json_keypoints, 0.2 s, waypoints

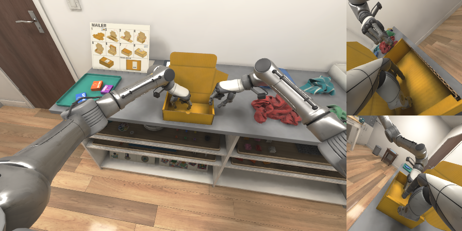R 709 -106 95, 2 27 -96, 2 96 27, 12, tips 16 32 133, 17 73 135, 7 46 74, -11 44 67. L 745 59 19, 15 -2 -99, -3 100 -2, 34, tips 13 -17 134, 17 -87 136, 7 -47 80, -11 -44 71. Base. Head 9 46. Camera 130 11 591, 69 10 -72, 15 -99 0
{"right": {"points": [705.7, -138.1, 210.3, 708.3, -120.7, 90.6, 709.0, -90.3, 99.2], "thumb": [15.5, 31.8, 133.4], "index": [16.7, 73.0, 135.4], "middle": [7.1, 46.5, 74.4], "ring": [-10.9, 43.6, 66.7]}, "left": {"points": [727.4, 60.8, 137.7, 744.6, 85.3, 18.5, 746.4, 31.7, 19.8], "thumb": [13.0, -16.8, 134.0], "index": [16.6, -86.5, 135.8], "middle": [6.9, -46.9, 80.1], "ring": [-11.0, -43.7, 71.1]}, "base": [0.0, 0.0, 0.000], "head": [0.149, 0.800]}

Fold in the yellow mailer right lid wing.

{"right": {"points": [716.9, -163.2, 223.0, 720.5, -144.4, 102.9, 723.7, -107.0, 115.4], "thumb": [14.5, 24.8, 134.4], "index": [16.7, 78.0, 135.4], "middle": [7.1, 46.7, 78.6], "ring": [-10.9, 43.5, 70.1]}, "left": {"points": [728.8, 64.8, 122.4, 745.3, 85.8, 2.4, 746.7, 32.5, 5.2], "thumb": [13.1, -17.4, 135.2], "index": [16.7, -86.4, 135.8], "middle": [6.9, -46.9, 79.3], "ring": [-11.0, -43.7, 70.7]}}
